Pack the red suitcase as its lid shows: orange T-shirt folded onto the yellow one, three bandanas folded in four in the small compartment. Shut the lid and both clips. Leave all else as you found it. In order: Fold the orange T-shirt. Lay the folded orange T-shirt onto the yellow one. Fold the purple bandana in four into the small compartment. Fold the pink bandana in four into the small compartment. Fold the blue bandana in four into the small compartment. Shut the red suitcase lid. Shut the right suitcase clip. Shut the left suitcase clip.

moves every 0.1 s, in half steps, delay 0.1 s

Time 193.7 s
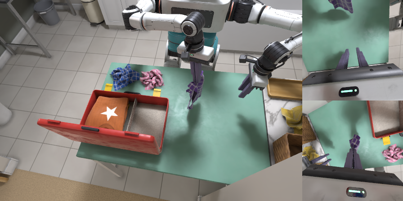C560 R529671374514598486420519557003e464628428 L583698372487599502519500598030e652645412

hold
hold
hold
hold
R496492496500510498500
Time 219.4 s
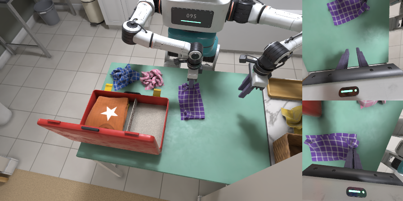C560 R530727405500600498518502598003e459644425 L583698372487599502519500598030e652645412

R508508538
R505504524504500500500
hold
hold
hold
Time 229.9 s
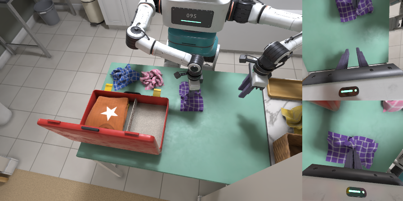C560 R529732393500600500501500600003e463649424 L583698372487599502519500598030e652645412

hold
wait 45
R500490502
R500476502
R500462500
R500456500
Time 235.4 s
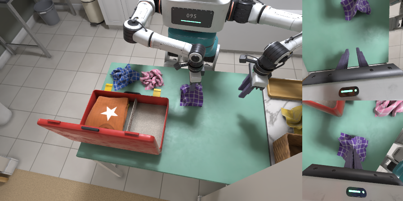C560 R529716393500600498503502600003e461642425 L583698371487599502519500598030e652645412

R498446498494504502500
R498448498494506500500
R496448496492506499500
R494450494490506499500
R489454491488508499500
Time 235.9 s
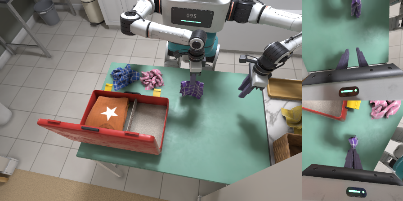C560 R528701392499600491508509599003e460633427 L583698372487599502519500598030e652645412

R485456487488510499500
R481458485488508499500
R479460483488508499500
R477462483488508499500
R479468483488506499500
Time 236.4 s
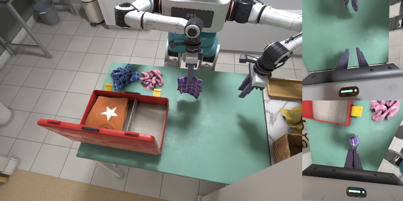C560 R524690389500598480516520597003e455626431 L583698372487599502519500598030e652645412

R481474485490504499500
R487484491
R496494496498502500500
R500500500
R500502502500500500500
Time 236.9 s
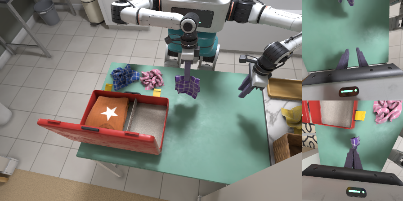C560 R520685386500597474519526595003e452624434 L583698372487599502519500598030e652645412

R500500500
hold
hold
hold
hold
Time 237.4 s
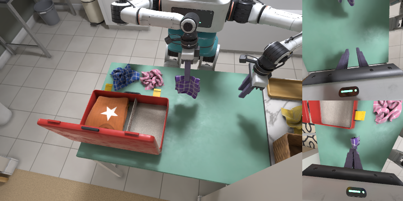C560 R520685386500597474519526595003e452624434 L583698372487599502519500598030e652645412

hold
hold
hold
hold
R488496493498500500500
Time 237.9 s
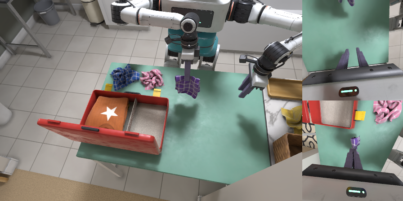C560 R520685386500597474519526595003e452624434 L583698372487599502519500598030e652645412

R473490486496500502500
R465488480496500502500
R465488478496500502500
R462490476494500502500
R458488475494500502500
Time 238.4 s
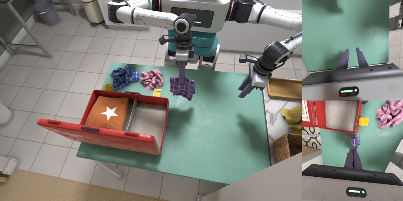C560 R513682382499596471518529594003e448624436 L583698372487599502519500598030e652645412

R458490475494500504500
R456492473494500504500
R456494471494500504500
R454496469494502502500
R454498467492502502500
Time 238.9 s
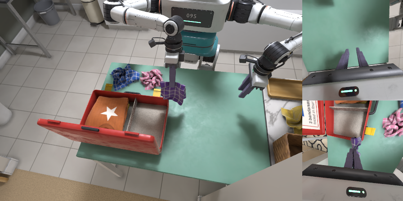C560 R501680374496594466517534592003e442624438 L583698372487599502519500598030e652645412

R452500467490500503500e479502513
R450502467490500503500
R448502465490500503500
R446504463492500502500
R448506463492500504500
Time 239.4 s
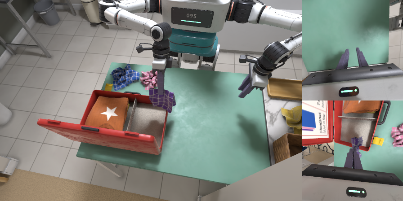C560 R487680364494591458517542589003e436626442 L583698372487599502519500598030e652645412

R452508463490500503500
R455508461490500503500
R461508460490502503500
R467510460490502503500
R473514458490500503500
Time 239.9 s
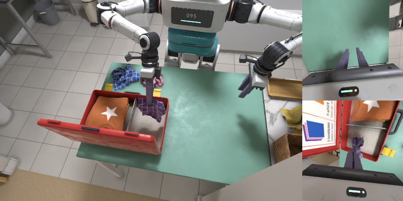C560 R475683354491587451516550585003e432630443 L583698372487599502519500598030e652645412

R477516455490500503500
R481524455490500503500
R483528455490500503500
R486532461490500503500
R490532467490500503500
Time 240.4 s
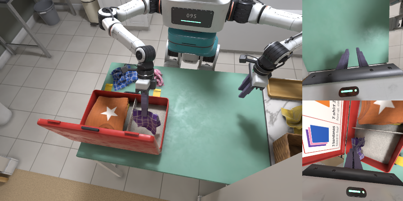C560 R470689342489582444515557581003e433635441 L583698372487599502519500598030e652645412

R492532472490500501500
R495534478490500501500
R497536484492500500500
R499532486494500502500
R500520492
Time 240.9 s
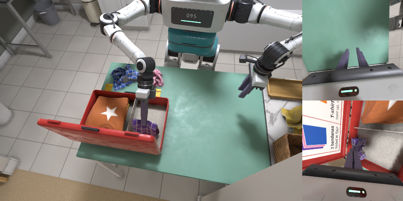C560 R468698335488577438515563576003e433641439 L583698372487599502519500598030e652645412

R500508498498500500500
hold
hold
hold
hold
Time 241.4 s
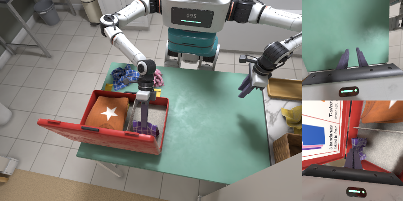C560 R468700335488577437514564575003e433643439 L583698372487599502519500598030e652645412

hold
hold
R500506506
R501512510
R499516514e492500506
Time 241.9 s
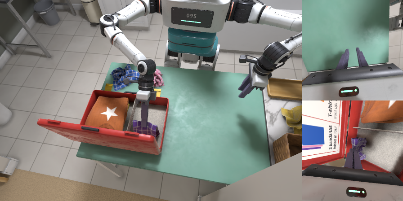C560 R468701336488577437514564575003e432643439 L583698372487599502519500598030e652645412

R501516514e492500506
R503516516e492500506
R503518520502498500500
R503516522
R503516524502500498500
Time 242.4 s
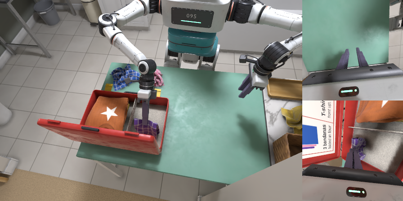C560 R468705340488577437514564576003e430643441 L583698371487599502519500598030e652645412

R503518524
R503518524502500500500
R503518524504500500500
R505520524506500500500
R505522522508500500500
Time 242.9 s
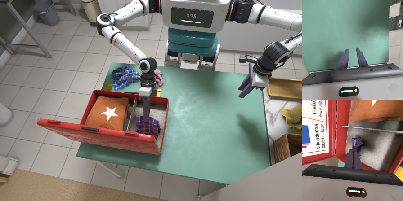C560 R469710347489578439514562577003e427644443 L583698372487599502519500598030e652645412

R503522522508500498500
R503522522508500498500
R503522522508500500500
R505522520508500500500
R505522520508500498500
